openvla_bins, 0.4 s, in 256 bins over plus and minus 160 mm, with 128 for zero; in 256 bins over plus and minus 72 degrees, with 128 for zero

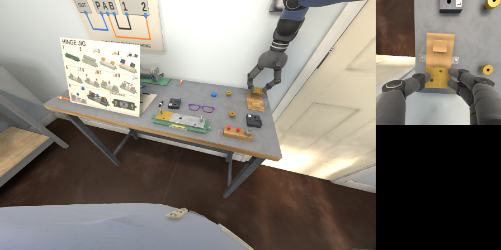R 369 -193 648, 1 66 75, -96 -19 18, 38, tips 0 -29 176, 15 31 178, -15 32 177. Base. Camera 426, 0 -66 -75

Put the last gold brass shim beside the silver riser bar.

111 119 101 128 128 128 39 128 128 128 128 128 128 128 128 128 128 128 128
